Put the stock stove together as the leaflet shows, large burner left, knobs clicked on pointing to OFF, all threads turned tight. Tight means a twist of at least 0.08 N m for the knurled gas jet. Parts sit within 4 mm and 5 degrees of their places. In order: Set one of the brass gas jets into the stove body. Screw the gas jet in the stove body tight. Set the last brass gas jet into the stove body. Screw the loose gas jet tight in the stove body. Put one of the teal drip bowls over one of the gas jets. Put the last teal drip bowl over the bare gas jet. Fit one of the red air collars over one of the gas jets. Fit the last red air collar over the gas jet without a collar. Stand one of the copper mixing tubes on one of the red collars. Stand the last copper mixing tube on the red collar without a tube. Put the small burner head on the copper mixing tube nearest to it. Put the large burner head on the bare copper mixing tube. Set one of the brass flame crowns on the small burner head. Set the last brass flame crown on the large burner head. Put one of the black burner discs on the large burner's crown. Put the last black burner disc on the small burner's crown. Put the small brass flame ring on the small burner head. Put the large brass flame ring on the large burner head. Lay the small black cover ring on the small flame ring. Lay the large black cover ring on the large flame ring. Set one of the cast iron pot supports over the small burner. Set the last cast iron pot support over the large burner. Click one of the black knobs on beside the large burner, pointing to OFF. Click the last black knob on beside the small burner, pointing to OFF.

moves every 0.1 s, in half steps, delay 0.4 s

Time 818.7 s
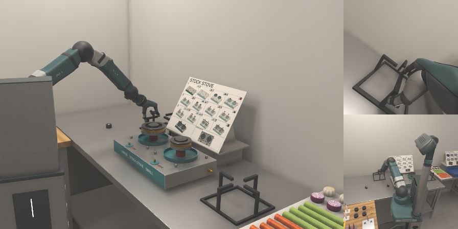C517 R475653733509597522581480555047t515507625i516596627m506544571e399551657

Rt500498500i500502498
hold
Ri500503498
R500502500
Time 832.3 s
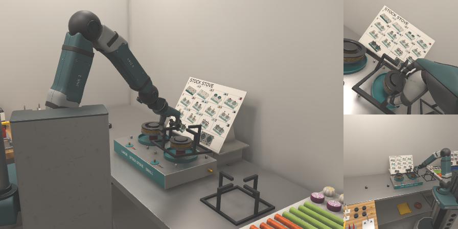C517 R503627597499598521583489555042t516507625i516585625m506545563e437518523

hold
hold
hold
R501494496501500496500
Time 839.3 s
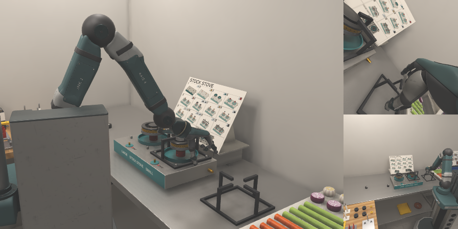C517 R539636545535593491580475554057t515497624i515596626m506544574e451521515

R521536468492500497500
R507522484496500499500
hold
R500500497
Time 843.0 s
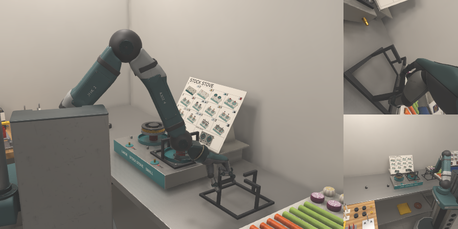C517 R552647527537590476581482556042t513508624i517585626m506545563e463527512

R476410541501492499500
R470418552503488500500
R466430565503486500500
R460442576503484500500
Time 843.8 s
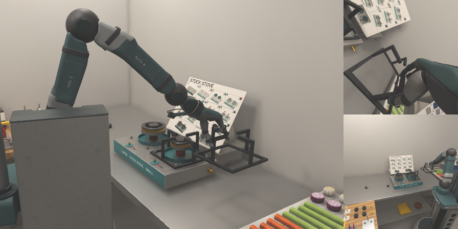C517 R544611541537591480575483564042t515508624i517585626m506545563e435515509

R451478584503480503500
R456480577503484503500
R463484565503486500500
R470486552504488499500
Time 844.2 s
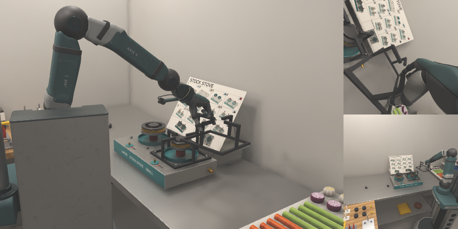C517 R534605558537592484564487575042t515508624i517585626m506545563e429514510

R477488537504492499500
R486490523
R491492514
hold
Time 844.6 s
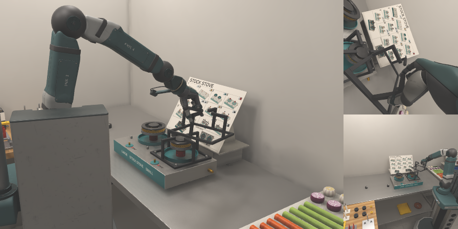C517 R526602573536592488555490583042t515508624i517585626m506545563e428514511

hold
hold
R494494503506500497500
B500500501
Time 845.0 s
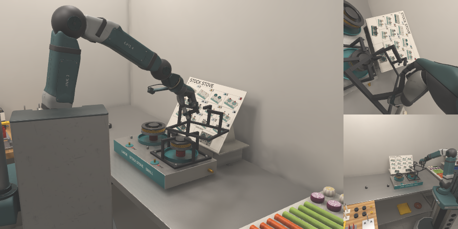C517 R524601576536593489553490584042t515508624i517585626m506545563e428514511

Rt506538492 B500500510
B500500527
B500500545
R493492504 B500500556
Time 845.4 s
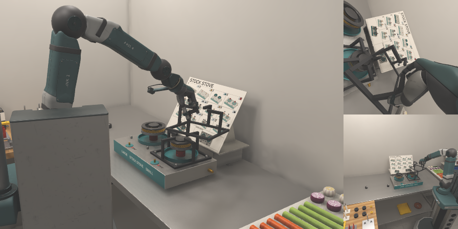C517 R524602576536593489553489584042t516508624i517585626m506545563e428514511

B500500560
B500500556
Rt502538492i502467494 B500500545
B500500529
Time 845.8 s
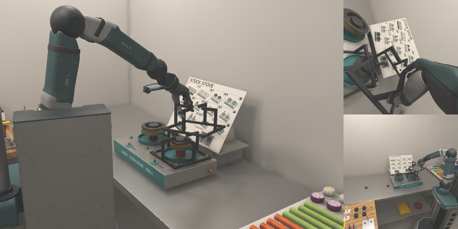C517 R515601586537593493545489589042t518508624i516585626m506545563e425514511

B501500511
R500492500 B505500501
B512500498
R494494503 B520500499
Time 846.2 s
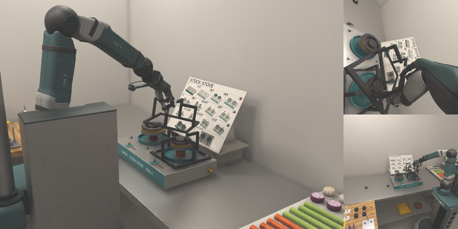C517 R499601599538593499531489595042t518508624i517585626m506545563e422514511

B527500499
B534500500
B541500500
B547500500
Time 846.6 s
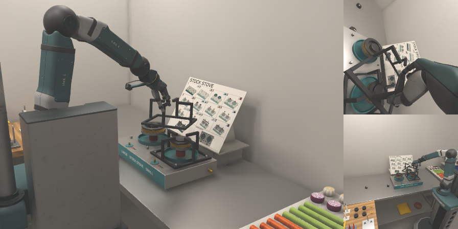C517 R497601602538593499530489595042t517508624i517585626m506545563e420514515

B553500499
B558500500
B562500500
B565500500
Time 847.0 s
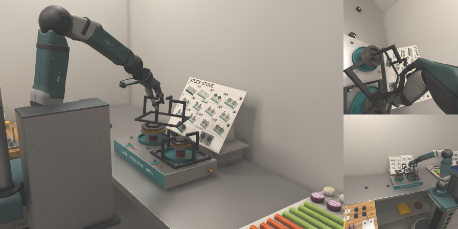C517 R488601615538593499530489595042t517508624i517585626m506545563e410514530

B568500500
B570500500
B571500499
B571500499
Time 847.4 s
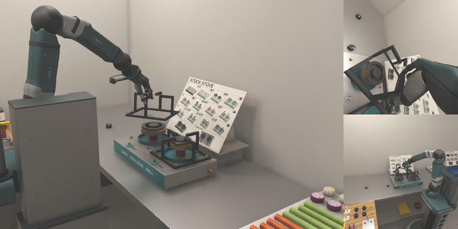C517 R473601637538593499530489595042t517508624i517585626m506545563e395514552

B571500500
Rt502538492 B569500500
B567500500
B564500500
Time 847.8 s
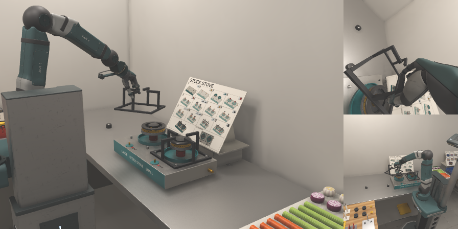C517 R456601662538593499530489595042t517508624i517585626m506545563e378514578

B561500500
B556500499
B551500499
B545500500
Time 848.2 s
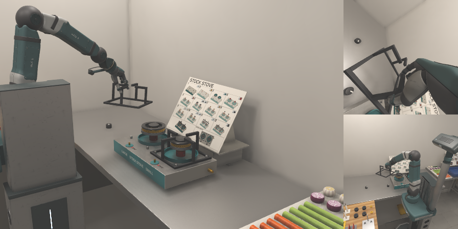C517 R439601687538593499530489595042t516508624i517585626m506545563e361514602

B539500500
B532500500
B525500500
B518500500
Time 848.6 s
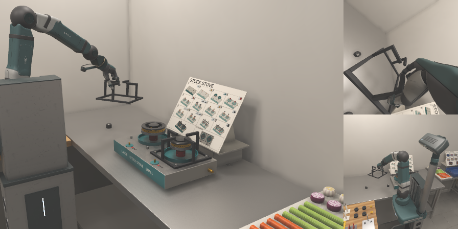C517 R426601707538593499530489595042t515508624i517585626m506545563e348514621

B510500500
B503500498
B500500492
B499500481
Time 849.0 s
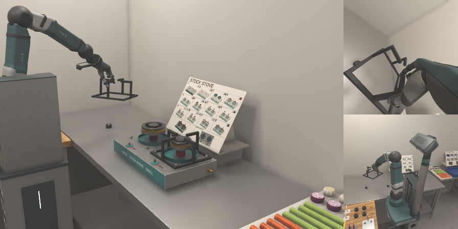C517 R419601718538593499530489595042t515508624i517585626m506545563e342514630

B500500468
R497492503t505538492 B500500457
B500500448
R497494500 B500500441
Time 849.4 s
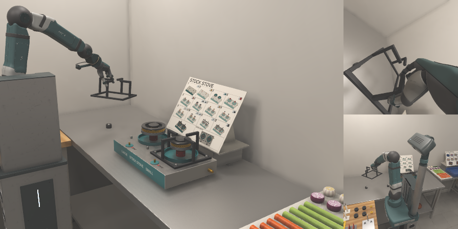C517 R420601717538593498532489594042t515508624i517585626m506545563e342514631

B500500434
B500500428
R496492501 B500500424
B500500422
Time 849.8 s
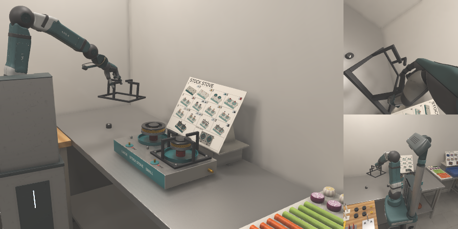C517 R434601706537593493544489589042t516508624i517585626m506545563e345514631

B500500422
B500500423
B500500427
B500500432
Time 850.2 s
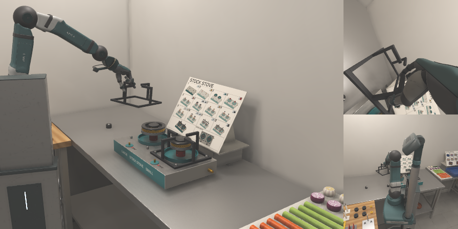C517 R453601683535592485563489577042t516508624i517585626m506545563e350514629

B500500439
B500500447
B500500457
B500500467
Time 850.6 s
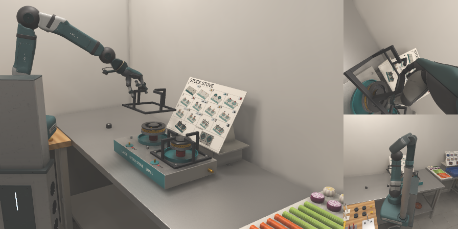C517 R467601655530593477579489560042t516508624i517585626m506545563e354514627

R497492508 B500500478
B500500489
hold
Rt505538492
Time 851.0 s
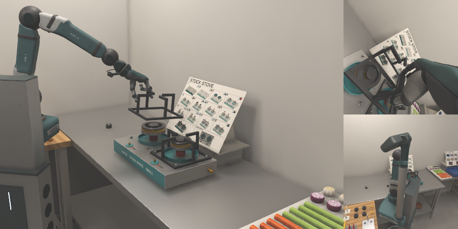C517 R472601636527593473587489548042t516508624i517585626m506545563e357514625

hold
hold
R496494507501498496500
R494498514501496496500
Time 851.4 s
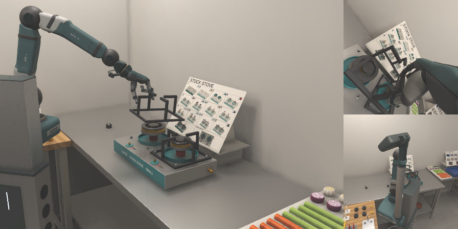C517 R473601632526593472588489545042t516508624i517585626m506545563e357514625

R493504527501494496500
R490510538501492496500
R488518542501490496500
R488526542501490496500
